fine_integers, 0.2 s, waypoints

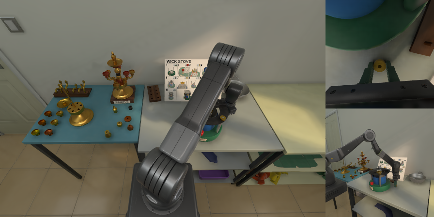R 540 -406 798, 0 0 -100, 96 29 0, 29. Base. Head 0 48. Camera -89 -2 1575, 67 0 -75, 0 -100 0
53972,-40624,79788,-18689,-25184,-29,2911,0,0,0,12,8393

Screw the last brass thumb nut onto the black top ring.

53964,-40710,82072,-18698,-25195,-23,2538,0,-10,1,12,8393
